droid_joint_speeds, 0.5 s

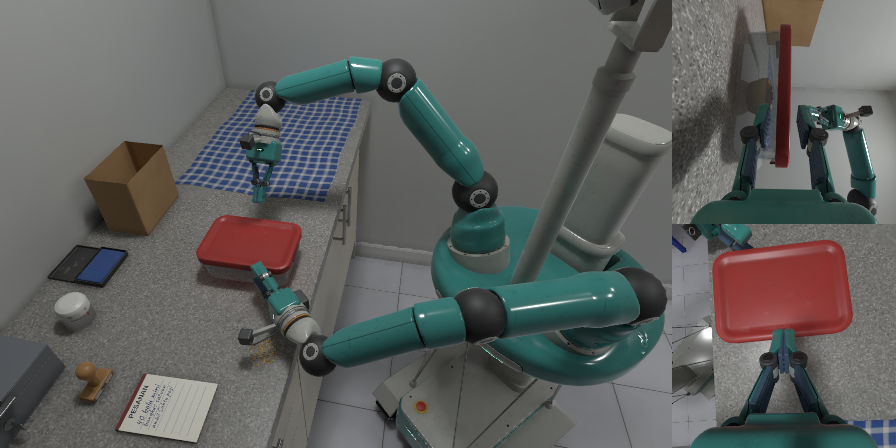R joints 35 22 72 21 69 94, 526 -451 135, 44 41 -80, 67 -75 -1, 0. L joints -22 83 41 85 60 -30, 615 -285 68, 2 -100 0, 0 0 100, 31. Torso joints 505. Camera 809 305 759, -41 -62 -67, -83 56 0

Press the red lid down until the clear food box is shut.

[-0.43, -0.03, 0.19, -0.66, -0.47, 1.36, 1.00, 0.08, -0.14, 0.25, 0.02, 0.06, -0.14, 0.68, 0.000]
